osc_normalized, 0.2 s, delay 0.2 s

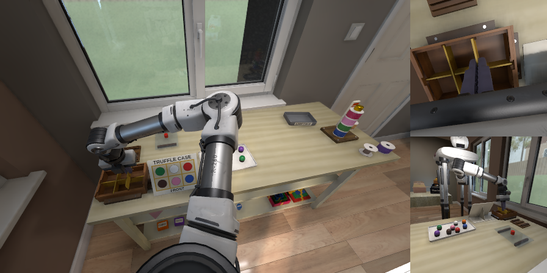R 700 184 830, 23 -1 -97, -5 -100 0, 2. Base. Camera 250 -22 1371, 71 -19 -68, -26 -97 0

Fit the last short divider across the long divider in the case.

[0.001, 0.000, -0.026, -0.007, 0.029, -0.018, 1.00, 0.000, 0.000, 0.000]
